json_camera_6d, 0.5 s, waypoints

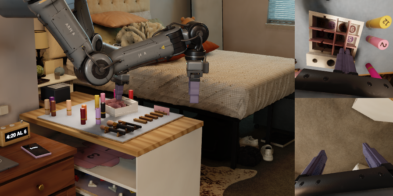R 153 -9 1475, 0 96 27, 5 -27 96, 94. L -145 -5 2218, -10 97 20, -61 -22 77, 2. Base. Camera 1460, 0 -96 -27
{"right": {"position": [0.153, -0.009, 1.475], "rotation": [-0.999, -0.019, 0.051, 0.054, -0.265, 0.963], "gripper": 0.094}, "left": {"position": [-0.145, -0.005, 2.218], "rotation": [-0.790, 0.048, -0.612, -0.606, -0.219, 0.765], "gripper": 0.002}, "base": [0.000, 0.000, 0.000]}

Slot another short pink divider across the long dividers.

{"right": {"position": [0.154, -0.009, 1.475], "rotation": [-0.999, -0.019, 0.051, 0.054, -0.265, 0.963], "gripper": 0.094}, "left": {"position": [-0.144, 0.006, 2.221], "rotation": [-0.790, 0.045, -0.612, -0.605, -0.220, 0.765], "gripper": 0.000}, "base": [0.000, 0.000, 0.000]}
